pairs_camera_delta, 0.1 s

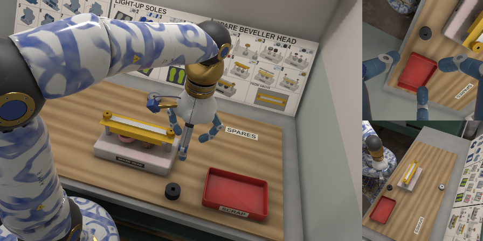R 16 49 661, -13 73 67, 28 -62 73, 57, tips 0 -44 145, 28 16 134, -28 16 134. Base. Camera 721, 13 -73 -67

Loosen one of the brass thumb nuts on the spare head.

position x=-6 y=-8 z=+21 rotation rx=-1.8 ry=+14.3 rz=+13.2 grip=-10 thumb thumb_x=+0 thumb_y=+11 thumb_z=-12 index index_x=-3 index_y=-2 index_z=-2 middle middle_x=+3 middle_y=-2 middle_z=-2 | base forward=+0 left=+0 turn_left=+0.0
